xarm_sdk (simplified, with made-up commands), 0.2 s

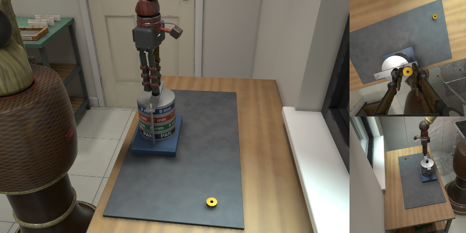R 514 -1 262, 1 1 -100, -26 -97 -1, 27. Base. Camera 696 -813 709, -12 81 -57, 99 13 -3
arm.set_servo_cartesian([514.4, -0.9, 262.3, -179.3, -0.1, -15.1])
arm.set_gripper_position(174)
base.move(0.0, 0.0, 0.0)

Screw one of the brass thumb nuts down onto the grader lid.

arm.set_servo_cartesian([504.2, -21.9, 245.9, -179.8, 0.2, -16.5])
arm.set_gripper_position(1)
